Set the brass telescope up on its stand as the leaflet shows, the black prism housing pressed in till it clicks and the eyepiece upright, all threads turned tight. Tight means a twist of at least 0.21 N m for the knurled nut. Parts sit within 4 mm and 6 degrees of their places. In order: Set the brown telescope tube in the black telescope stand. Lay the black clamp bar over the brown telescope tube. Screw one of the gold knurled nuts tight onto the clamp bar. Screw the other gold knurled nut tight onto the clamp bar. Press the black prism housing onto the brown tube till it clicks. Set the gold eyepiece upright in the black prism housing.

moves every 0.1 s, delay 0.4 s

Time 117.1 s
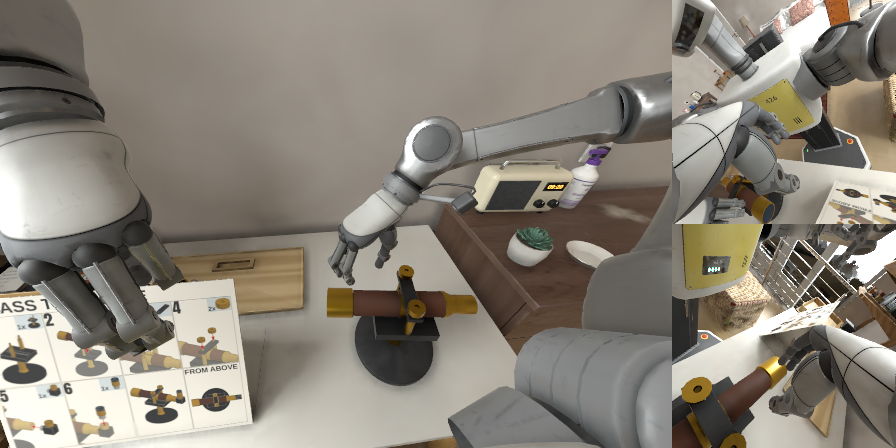C539 R508581322502600500407501464051t513517634i525584636m507585635r489543571e611507322 L456545280500600500435500576059t512486634i526411635m507411635r489456572e368518269 E479539

R439511517501508501500
R439512516501508501500
R439514516501508501500
R440515515502508501500
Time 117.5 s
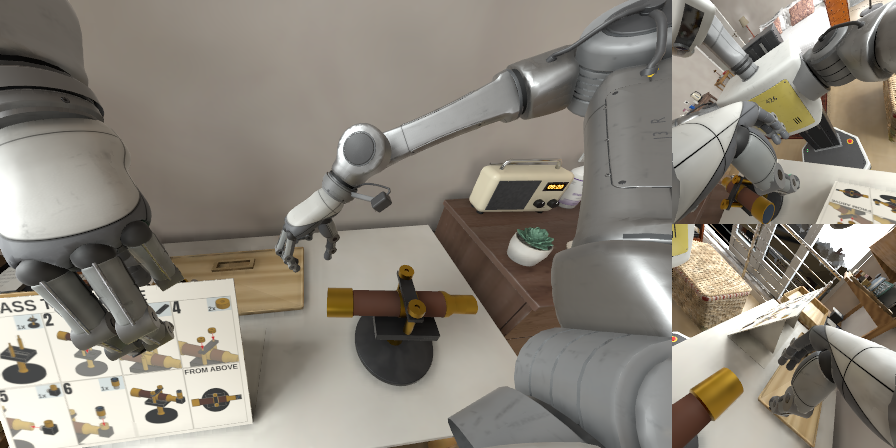C539 R483585331501600499403501476051t513517634i525584636m507585635r489543571e584501336 L456544280499600500435500576059t512486634i526411635m507411635r489456572e368517269 E479539

R440516514502508501500
R440516513501508502500
R440517512501508502500
R440519512501509501500
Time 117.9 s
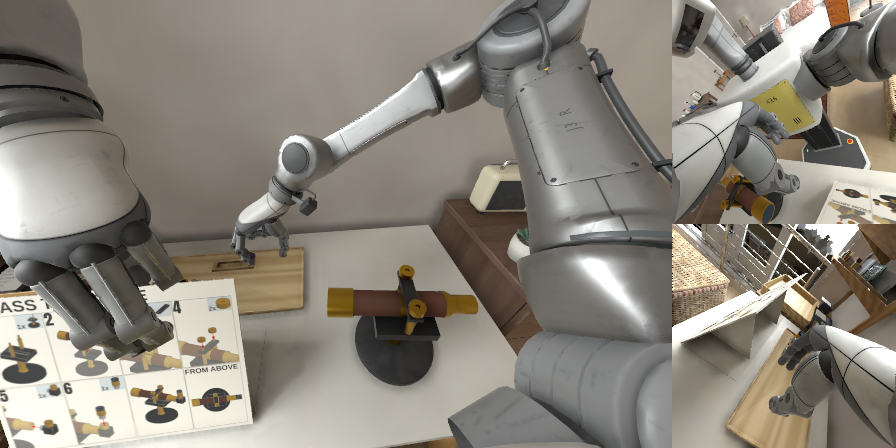C539 R460590337502600499401502486051t513517634i525584636m507585635r489543571e564500341 L456544280500600500435500576059t512486634i526411635m507411635r489456572e368517269 E479539

R441521510501509501500
R441523508502508501500
R443526506502508501500
R446529502501508501500
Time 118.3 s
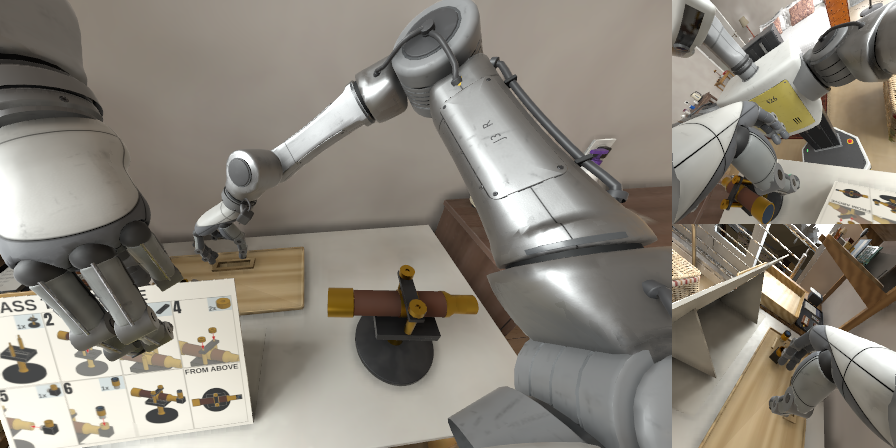C539 R431599344502600499400502499051t513517634i525584636m507585635r489543571e530506342 L456544280500600500435500576059t512486634i526411635m507411635r489456572e368517269 E479539

R454534497501507501500
R464535493502507502500
R479529493
R492519495501502501500
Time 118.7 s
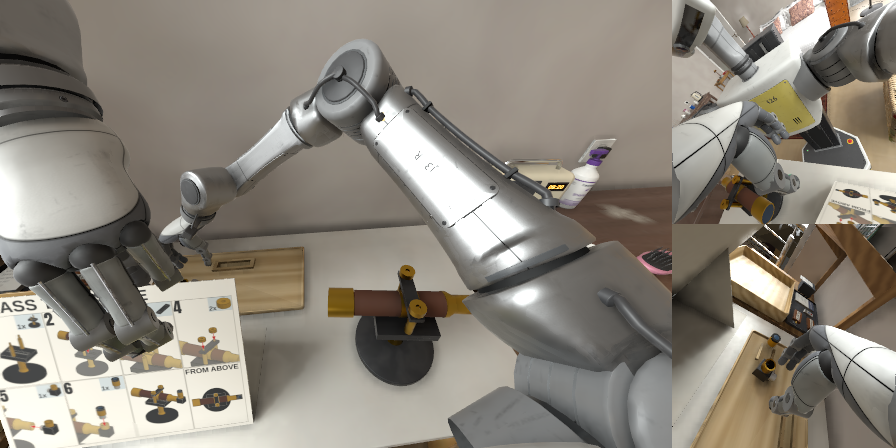C539 R409608347502600499400502509051t513517634i525584636m507585635r489543571e512514339 L456544280500600500435500576059t512486634i526411635m507411635r489456572e368517269 E479539

R499509498501501501500
hold
R502500500
hold
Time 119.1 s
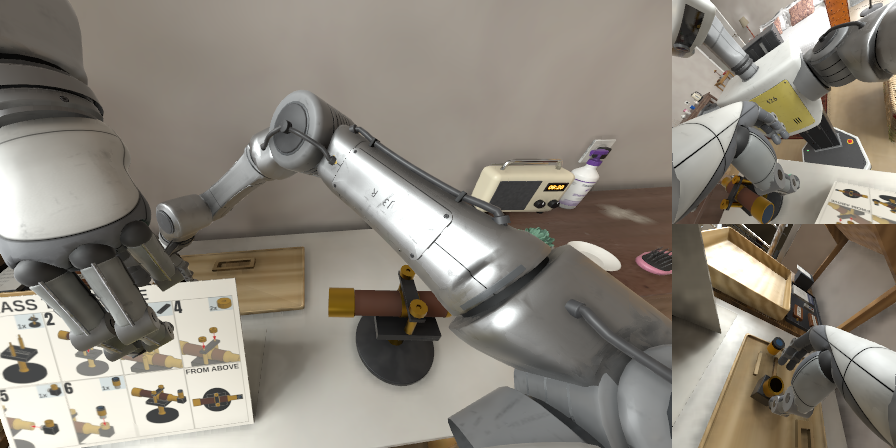C539 R395622344501600500401501517051t513517634i525584636m507585635r489543571e494527332 L457544280500600500435500576059t512486634i526411635m507411635r489456572e369517269 E479539

hold
hold
hold
R502499500
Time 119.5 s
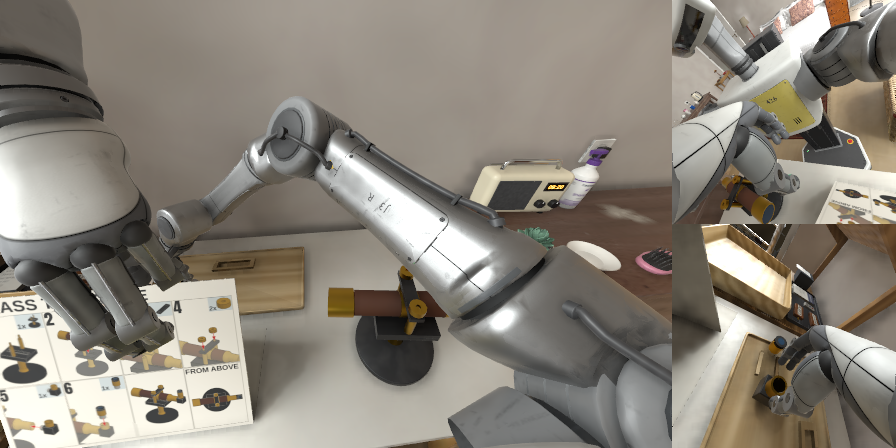C539 R395623344501600500402500517051t513517634i525584636m507585635r489543571e494527332 L456544280500600500435500576059t512486634i526411635m507411635r489456572e368517269 E479539

hold
R502498499
R502498499
hold
R501504500t500501500i500499500
R501511501t501512498i500493499m500494499r500500499
R502519500t500502500i500498500m500498500r500501500
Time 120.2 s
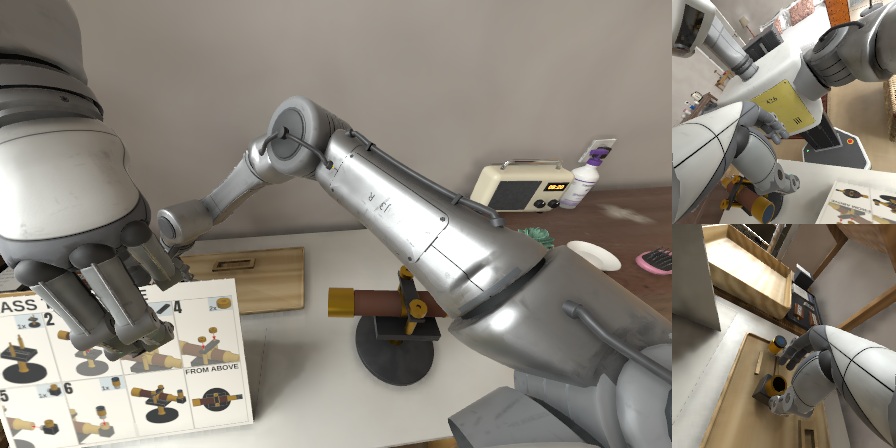C539 R395623345500600500402500517051t513517634i525584636m507585635r489543571e494527332 L456544280500600500435500576059t512486634i526411635m507411635r489456572e368517269 E479539

R501524500t500508499i500495499m500496499r500500499
R501524499t501518496i499490498m500491498r500500498
R501517499500500501500t500501500i500497500m500497500r500500501
R501508499t499495501i500502501m500497501r500500501
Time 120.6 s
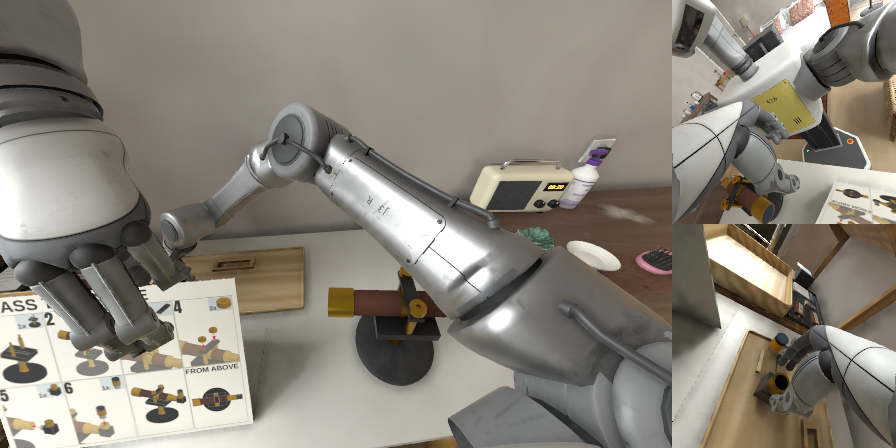C539 R395628345501600500402501517040t514524633i525580635m507581635r489543571e493531333 L456544280500600500435500576059t512486634i526411635m507411635r489456572e368517269 E479539

R502504499t501514497i500494499m500495499r499500500
Rt503534489i498483496m499485495r500500497
R501499499500499500500t506547479i498476492m499479491
Rt505544480m499479491r500500497
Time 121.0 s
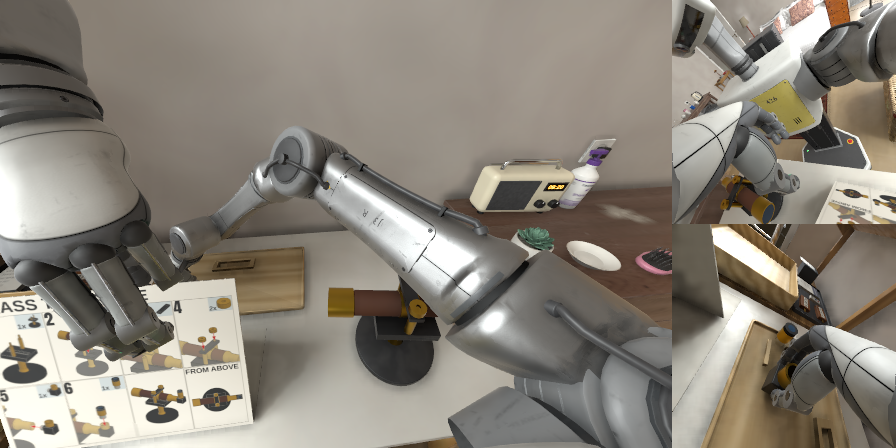C539 R395635345500600500402500517037t514525634i525578635m507578635r489544571e492537333 L456544280500600500435500576059t512486634i526411635m507411635r489456572e368517269 E479539

R501498499500500500500t505545479i497474492m499476490r500500497
Rt505545479r500500497
Rt505545479r500501497
Rt505545479r500501497
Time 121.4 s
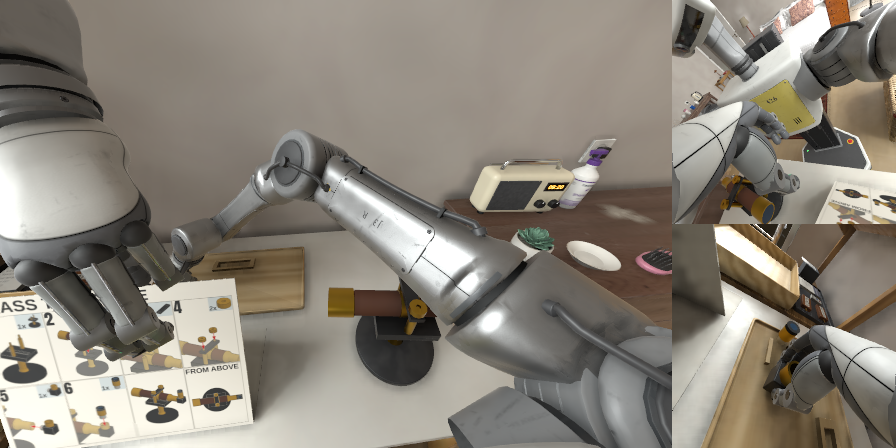C539 R395636345500600500401500517032t515529633i526576635m507576634r489544568e493538333 L456544280500600500435500576059t512486634i526411635m507411635r489456572e368517269 E479539

Rt505545479m499477491r500501497
R502496500t505545478r500501497
R502491502t505546478
R505485510t505546478r500501498e508501507
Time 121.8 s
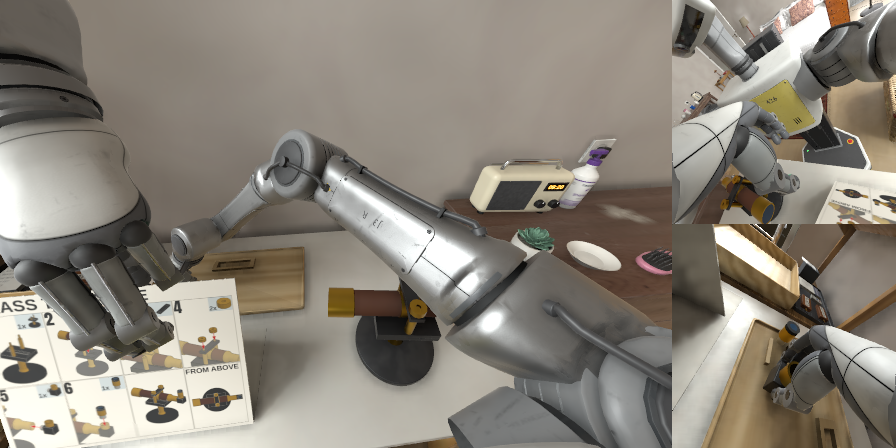C539 R395636345500600500401500517032t515528634i525576635m506576634r489544564e493538333 L456544280500600500435500576059t512486634i526411635m507411635r489456572e368517269 E479539

R510482523t505545478r500501499
R518482537t505545478r500501499
R527483546t505545478
R535485547t504545478 L503497501500501500500
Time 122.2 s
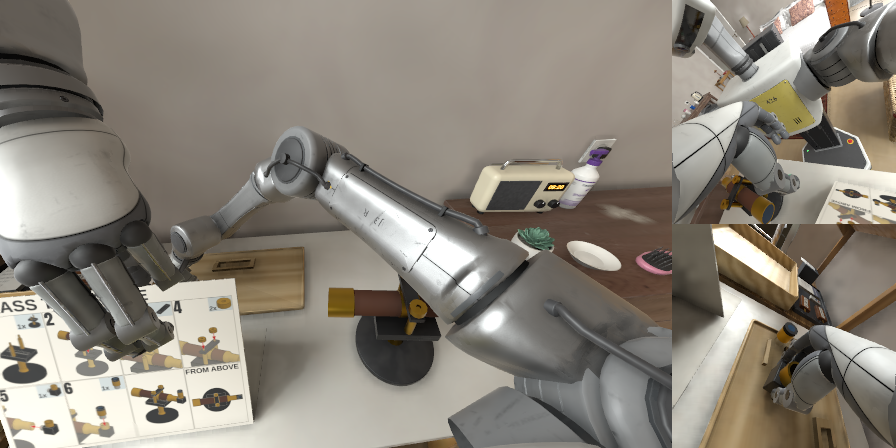C539 R396633347500600500401500517031t515528634i524576635m505576635r489545561e494537334 L457545280500600500435500576059t512486634i526411635m507411635r489456572e369517269 E479539

R542485543t504545478 L506493502500502500500
R548486537500499500500t504545478 L516492506500504500500
R552485531500498500500t504545478 L529495513500508500500
R555486527500497500500t504545478 L540503520500511500500e538501543
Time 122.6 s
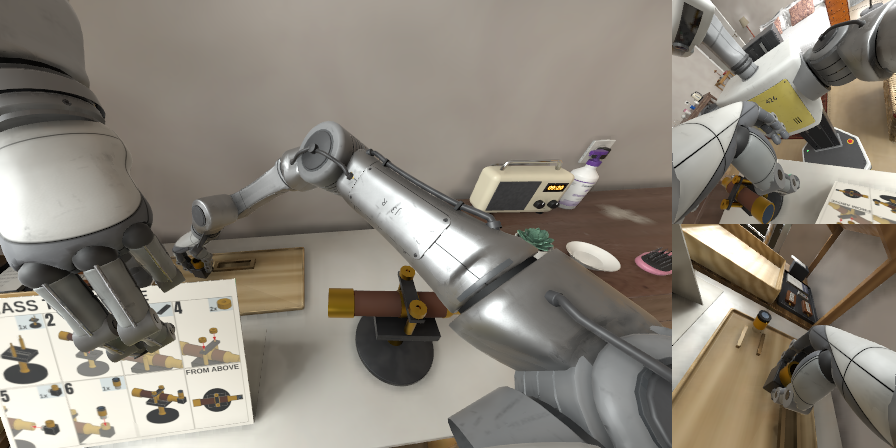C539 R406627365500600500401500517031t515528634i524576635m505576635r489546560e507538342 L457544280500600500435500576059t512486634i526411635m507411635r489456572e369518269 E479539

R558486523499496500500t504545478 L547515524500513500500e545507547
R559486517499495500500t503545478 L549523525501513500500e549512546
R560486513500495499500t503545478 L548527524501514500500e551516543
R560487509500494499500t503545478 L547529523501514500500e551519538
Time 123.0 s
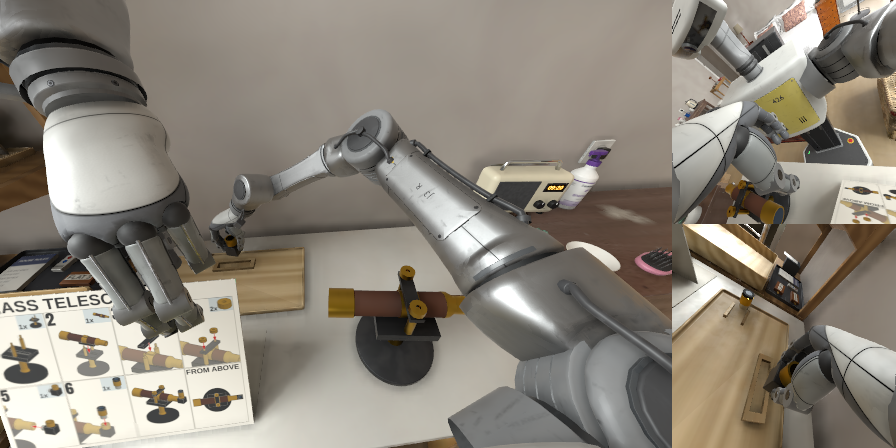C539 R428621379500600501401500514031t515529634i524576635m505576635r489546560e527535350 L467543285500600499444501583059t512486634i526411635m507411635r489456572e380516282 E479539

R561487506499492499500t503545478 L546531523501514499500e552521533
R561488503499491500500t503545478m501477490 L545532523501514499500
R561488501499490500500t503545478 L544534522501514499500
R561488499499489499500t503545478 L543535522501514499500
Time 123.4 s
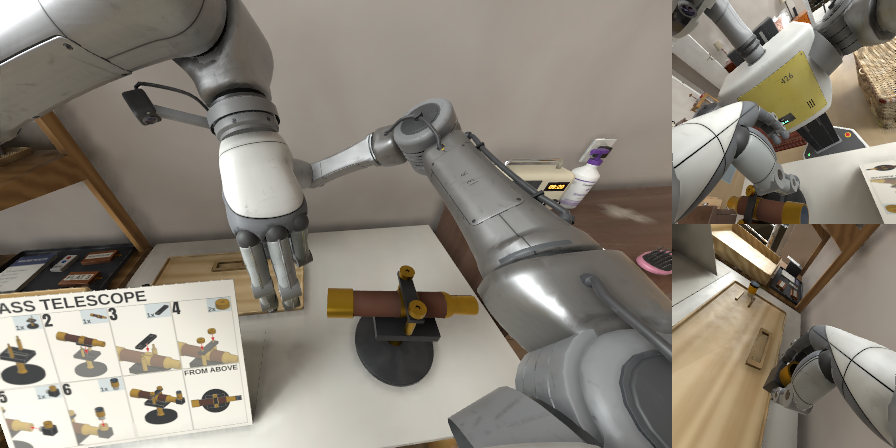C539 R453615385500600501400500507031t515528634i524576635m505576635r489546560e551532353 L487554296499600499462501592059t512486634i526411635m507411635r489456572e401522300 E479539

R560488496499488499500t502545479 L540537521502514499500e551521514
R560488493500487499500t502545479 L536539518502513500500e549512509
R560489491500486499500t502545479 L531540516501512500500e544508505
R559489489499485499500t502545479 L523539512501510499500e533513503
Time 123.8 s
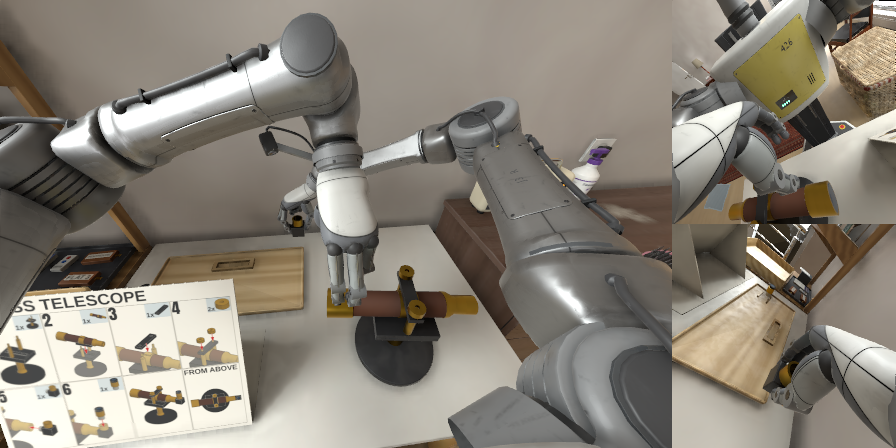C539 R476611386499600500400499494031t515528634i525576635m508576635r489546560e568531351 L504567305500600499479501598059t512486634i526411635m507411635r489456572e418529308 E479539

R559490488499484499500t502545479 L512536506502506499500e517520502
R558490486499483499500t502545479 L504532502502503499500e508521502
R558490483499482499500t502545479 L500528500e502518501
R558490480499480499500t502545479i498475492 L499522499t501496500i500504500m500504500e502512501
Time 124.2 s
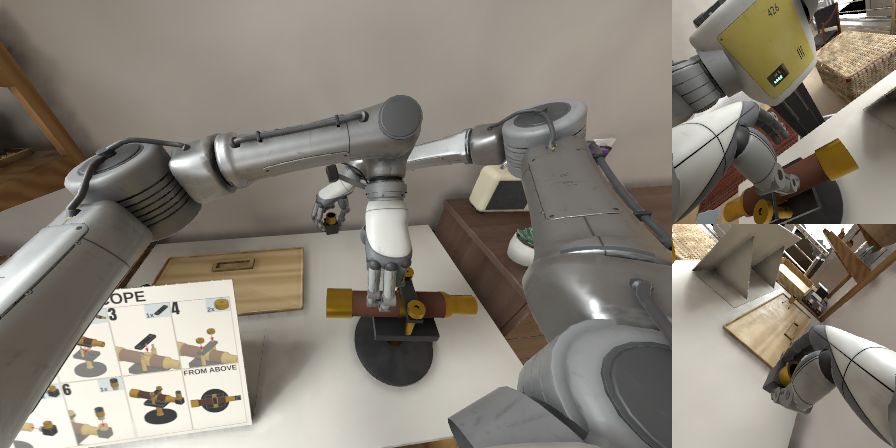C539 R502607384499600501403500475031t515528634i525576635m508576635r489546560e588531345 L519584313499600499498501600059t512486634i526411635m507411635r489456572e439535313 E479539

R558490479499479499500t502545479 L499516498t501495500i500505500m500505500
R557491476499479498500t502545479i497476492 L499509499i500505500m500505500
R556491474499478498500t503545479 Lt501496500i500505500m500505500
R554492470499477499500t503545479 Lt501496500i500505500m500505500
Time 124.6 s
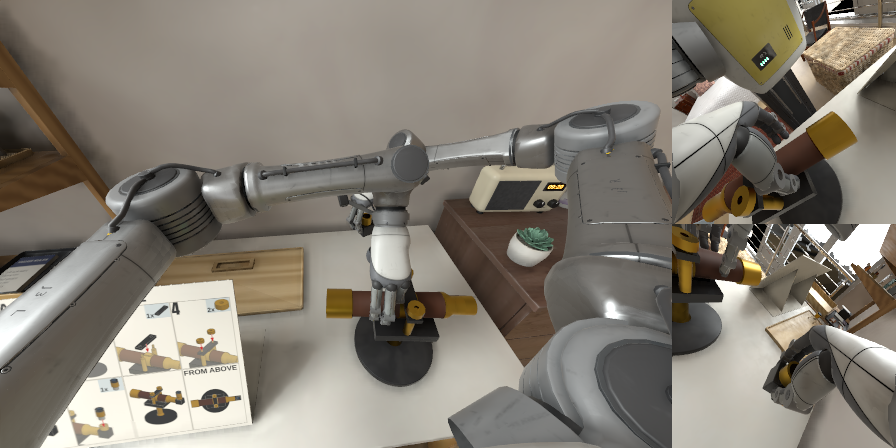C539 R530603377499600501415500448031t515528634i526576635m508576635r489546560e607529334 L521599314500600500502500600058t513486634i526412635m507412636r489456572e444544313 E479539

R552493467499476499500t503545479 Lt501496500i500499500m500501500
R550493463499475499500t503545479 Lt500499500i500501500m500501500
R547494460499476499500t503545479 Lt501481496i499510498m499510497r500500498
R542495456499477498500t503545479 Lt503464489i498521496m499520494r500500497
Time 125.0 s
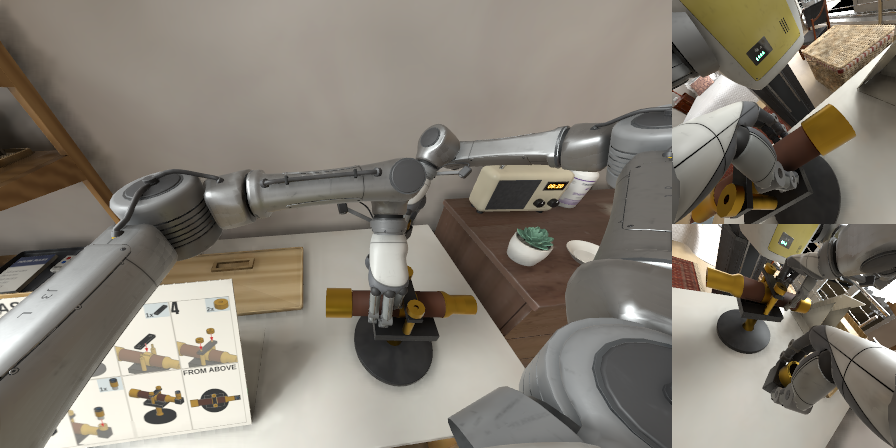C539 R554599366499600501435501424031t515528634i526575635m509576635r489546560e619527323 L521601314500600500502500600047t513481634i526417636m507417636r489456572e444545314 E479539

R537496451499477498500t503545479 Lt506452480i497527493m499526490r500500497
R530497446499479499500t503545479 Lt505453480r500500497
R522499442499482499500t503545479 Lt505452480i498527493m499527490r500500497
R513501442499486499500t503545479 Lt505453480r500500497
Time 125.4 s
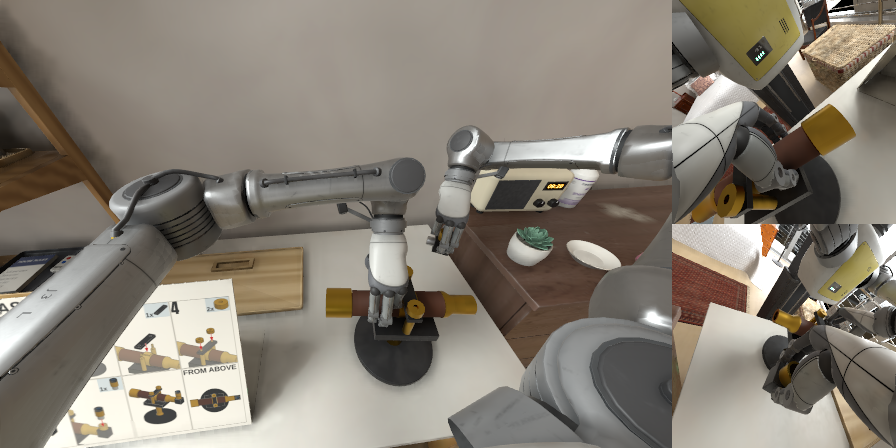C539 R575597349499600502465501406031t515528634i526575635m509576635r489546560e629525309 L521601315500600500502500600044t514478634i526418635m507418635r489456570e443545314 E479539

R503503444499490499500t503545479 Lt505453480r500500497
R496505455498494499500t503545479 Lt505452479r500499497
R493505471498497500500t503545479 Lt505452479r500499497
R494504485t503545479 L499499499t505452479r500499497
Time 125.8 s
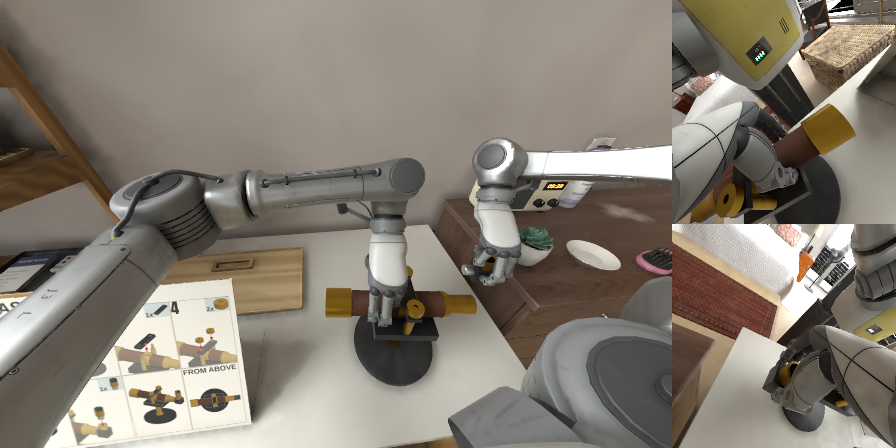C539 R585597326500600502492502400031t515528634i526575635m509576635r489546560e637522292 L521601315500600500502500600043t514477634i526419635m507418635r489456566e443546314 E479539

Rt503545479 Lt505452479
Rt503545479 Lt505452479r500499498
Rt503545479 Lt505452479
Rt503545479 Lt505452479r500498499
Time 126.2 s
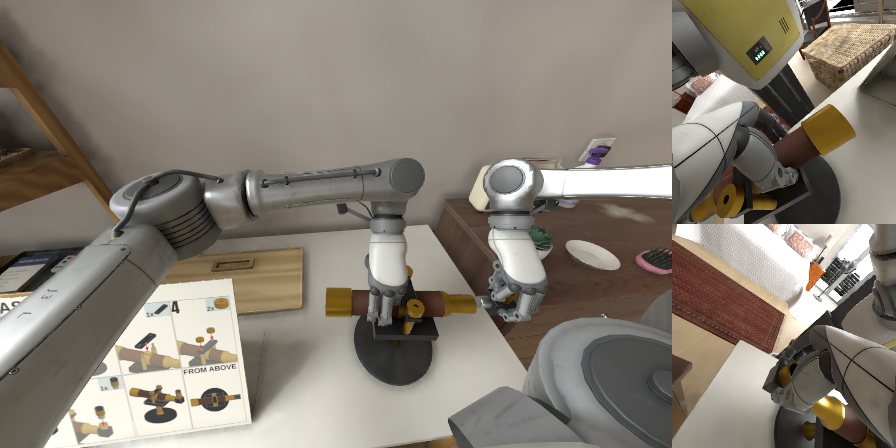C539 R583599313500600501498501400031t515528634i526575635m509576635r489546560e639522286 L521601315500600500502500600043t514477634i526419635m507418635r489455563e443546314 E479539

Rt503545479 Lt505452479
Rt503545479 Lt505452479
R497499498t503545479 Lt505452479
Rt504545479 Lt505452479
R498498498t504545479 Lt505452479
Rt504545479 Lt505452479
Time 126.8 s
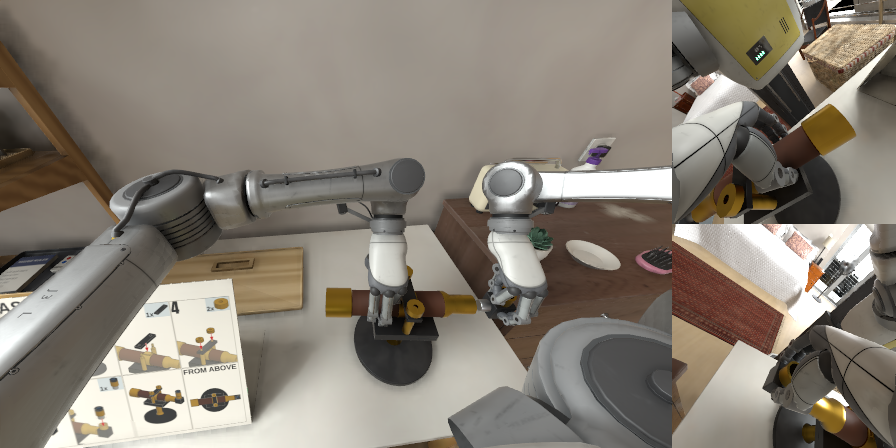C539 R583599313500600500497500400031t515528634i526575635m509576635r489546560e639522286 L521601315500600500502500600043t514477634i526419635m507419635r489453560e443546314 E479539

Rt504545479 Lt505452479
R499499499t504545479 Lt505452479
R497499499t504545479 Lt505452479
R494499500501501500500t504545479 Lt505452479
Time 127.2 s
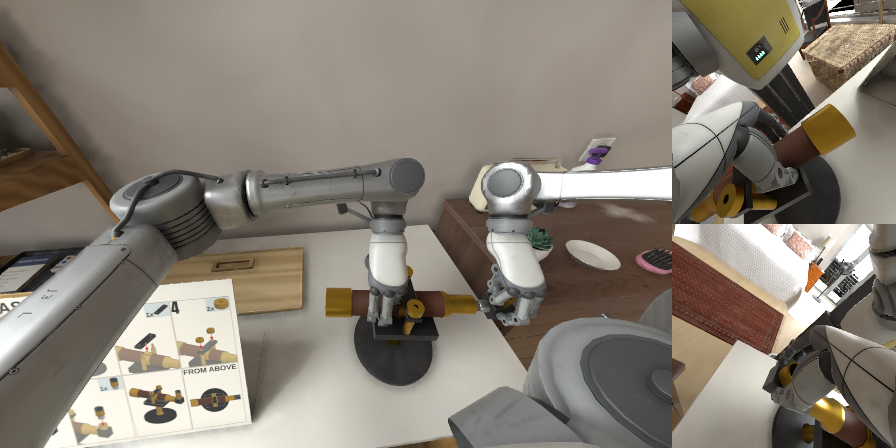C539 R582599312500600500497500400031t515528634i526575635m509576635r489546560e639522287 L521601315500600500502500600043t514477634i526419635m507419635r489453560e443546314 E479539

R491499500501502500500t504545479 Lt505452479
R490499500t504545479 Lt505452479
R490499499t504545478 Lt505452479m499526490
R490499499t504545478 Lt505452479
R491499499t504545479 Lt505452479
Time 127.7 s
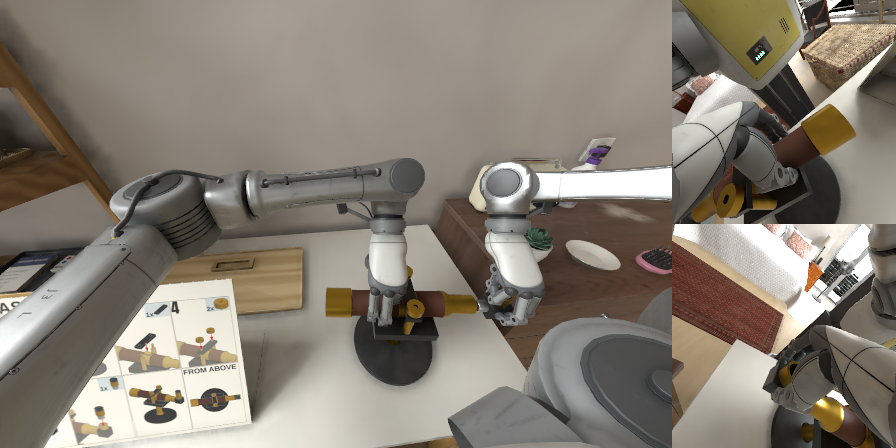C539 R581600313500600501496501400031t515528634i526575635m509576635r489546560e638522288 L521601315500600500502500600043t514477634i526419635m507419635r489453560e443546314 E479539

R493499499t504545479 Lt505452479
Rt504545479 Lt505452479
Rt504545478 Lt505452479
Rt504545478 Lt504452479
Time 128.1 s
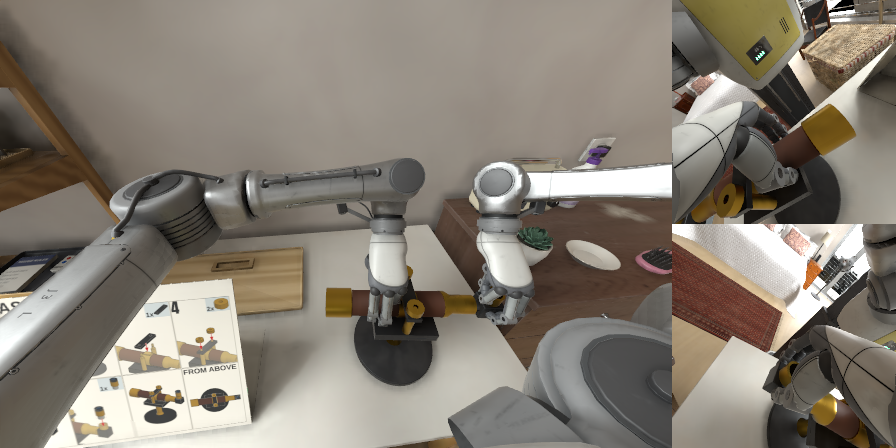C539 R577600313500600501496501400031t515528634i526575635m509576635r489546560e637522292 L521601315500600500502500600043t514477634i526419635m507419635r489453560e443546314 E479539

Rt504545478 Lt504452479
Rt505547477i497475491m497476490 Lt505451478i496528492m499527490
R496498498t507555467i496469488m497471486 L501499498t507442469i496534489m499532486
R492498498t508556466 L503499498t508441468i496535488m498533486
R490499499t508557466 L505498498t508441468
R488499499t508556466m496470486 L507498498t508441468
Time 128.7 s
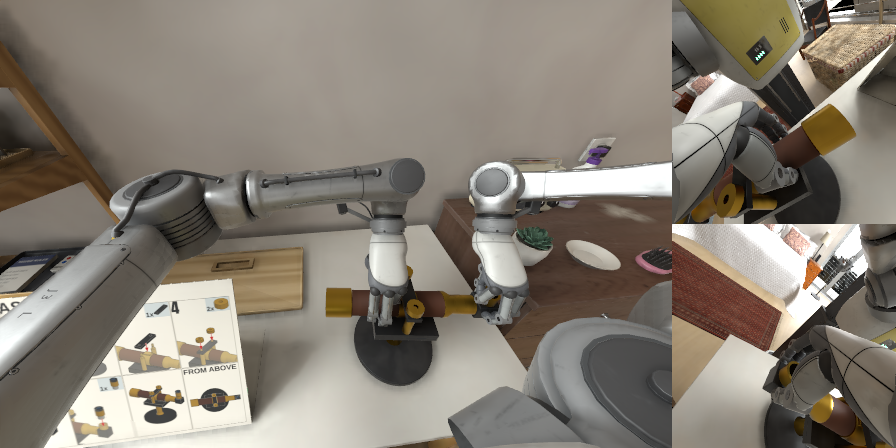C539 R576600313500600501496501400031t515528634i526575635m508576635r489546560e637522292 L521601315500600500502500600043t514477634i526419635m507419635r489453560e443546314 E479539

R486499498t509557465m496471486 L509498498t509441467i496534489
R486499499t509557465 L510498498t509441467
R487498499t509557465 Lt509441467
R489498499t509557465m491472487 Lt509442467i496535488
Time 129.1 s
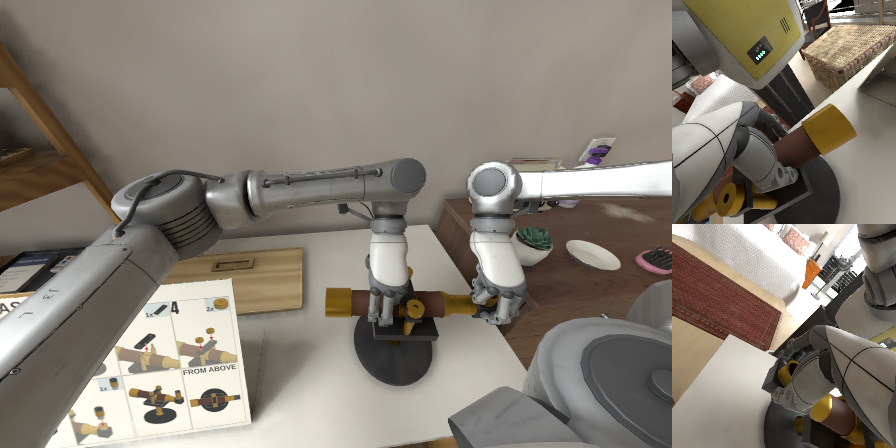C539 R575600313501600501495501400031t515529634i529575635m510576635r489546560e636523294 L521601315499600500502500600042t514477634i526419635m504418635r489453560e444546314 E479539

Rt509557465 Lt509442467
Rt509557465 Lt509442467
Rt509556465m499470486 Lt509442467
R492498498t509556465 L506497497t509442467
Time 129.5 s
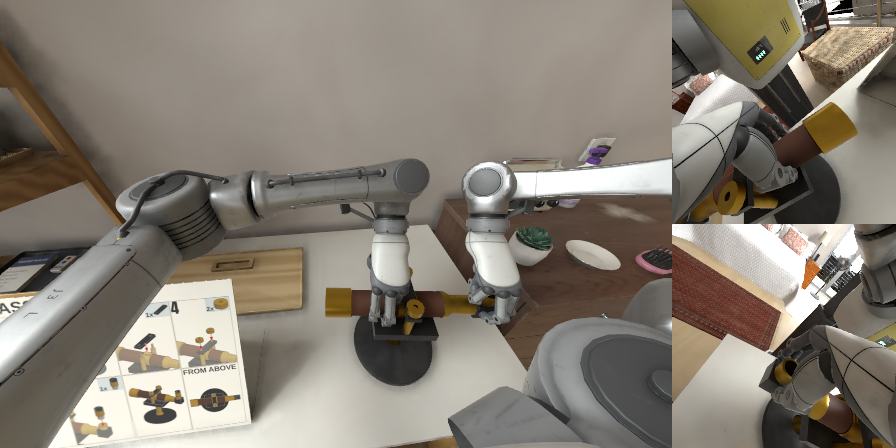C539 R573600313501600501495501400031t515529634i531575635m514576634r489546560e636523295 L521601315498600500503500600042t514476634i526418635m504418635r489453560e445546314 E479539

R494498498t509556465 L504497497t509442467
R497499499t509556465m506472487 L503497498t509441467
R499499499t509557465 L501497498t509441467
R500499498t509556465 L500497498t509441467
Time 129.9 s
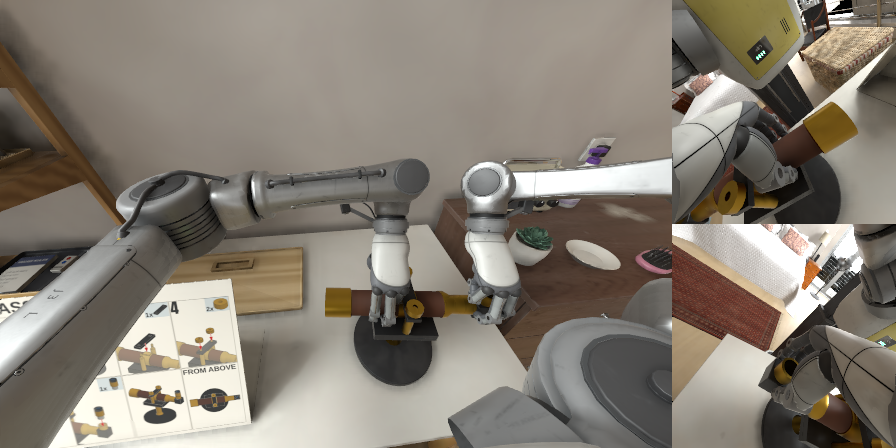C539 R573600313501600501495501400031t515529634i531576635m503576635r489546560e635523296 L521601315499600500503500600042t514476634i526418635m504418635r489453560e445546314 E479539

R501499498501500500500t509556465 L499498498t509441467
R502499498t509556465 L498498498t509441467
Rt509556465 Lt509441467
Rt509556465 Lt509441467
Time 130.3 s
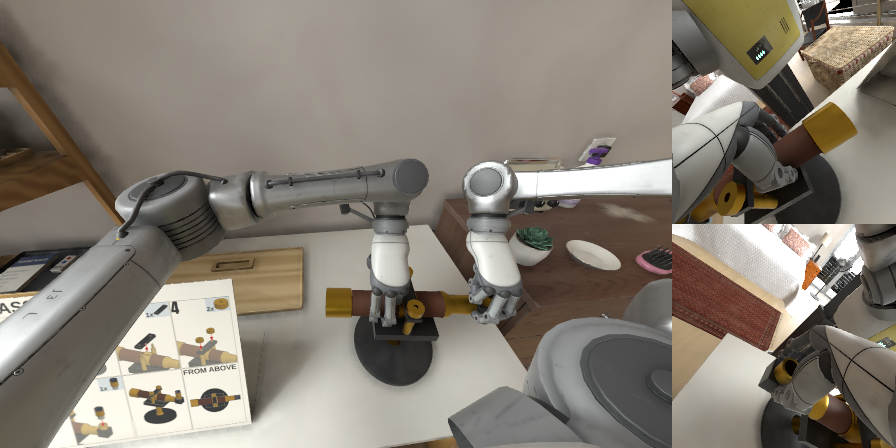C539 R574600313500600501495501400031t515529634i530576635m499576634r489546560e636523294 L521601315500600500503500600042t514477634i525419635m503419635r489453560e445546314 E479539

Rt509556465 Lt509441467i497534489
Rt508554469i492472489m506472487 Lt508443471i498531490m503530487
Rt503527491i496487497m503488496 Lt502472492i499514497m502514496
Rt500499500i501500500m499500500 Lt500501500i499500500m499500500
Ri502500500m498500500 Li499499500m499500500
Ri502501500m499500500 L499498499m499499500
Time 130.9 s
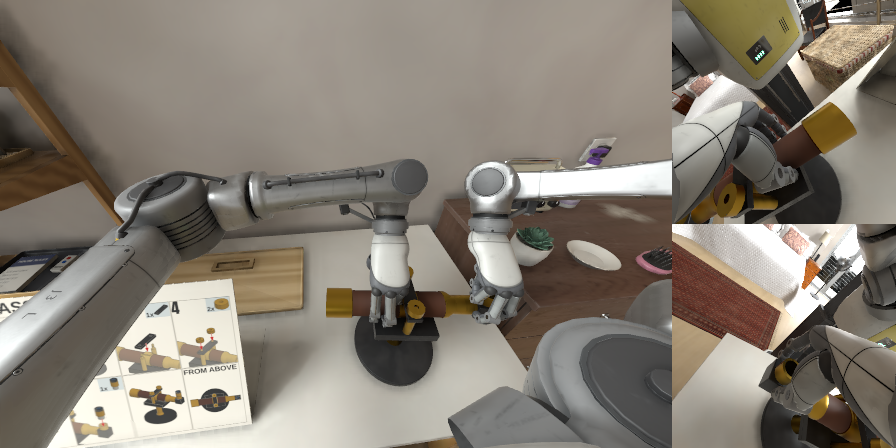C539 R574600313500600501495501400031t515529634i530575635m499576634r489546560e637523294 L522601314500600500503500600042t514477634i525419635m502419635r489453560e445546314 E479539

Rt500501500i501501500m500501500 Lt500499500i500499500
Rt500500499i500502500m500501500 Lt500500499i500498500m500499500
Rt499496499i499506500m500506500r500499502 Lt500503499i500495500m500495500r500501502
R499499499t499491500i497508500m501511500r500498505 Lt499508499i500491500m502490499r500502505
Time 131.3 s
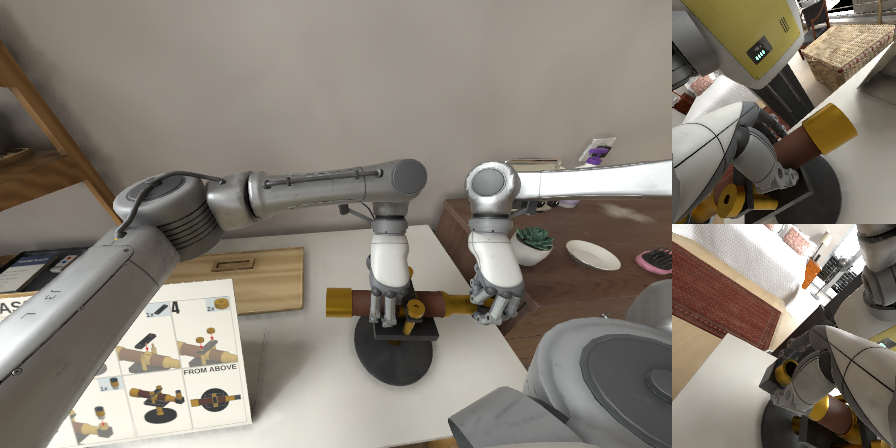C539 R574600313500600501495501400035t514526634i530577636m499577635r489546560e637523294 L521601315500600500502500600046t514480634i525418635m502418636r489453560e444546314 E479539

R499495499i497505500m504510500r500497507 L499494498t498510500i500489500m503488499r500501506
R499489499t499496501i497501500m505505501r500498507 L499488499t500500501i501501500m504501500r500502509
R499479499m505499500r500499506 L496479499t501493501i501507500m503508500
R499469500500501500500t500501500m504497500 L490471500t501493500i500511500m502512500
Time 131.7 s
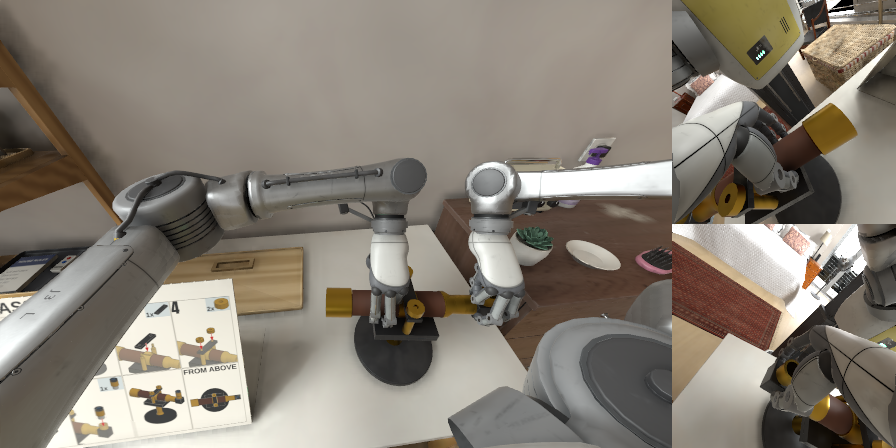C539 R574600313500600501495501400045t514522633i529583636m499583635r489545562e636523294 L521601315500600500502500600055t513483633i525412635m503412636r489454562e444546314 E479539

R495463508500505500500i499499500r500500502 L476471503500498500500t501495500i500504500m501504500e479483498
R491460519500509500500t500501500m501497500 L459477506500495500500i500504500m500504500e463486497
R486462533500513499500r500500501 L445485509499490500500t500491499i500504499m500504499r500500499e448494494
R482466544500515499500m500498500 L438492511499484500500t500502500i500501500m500501500r500501500e438499489
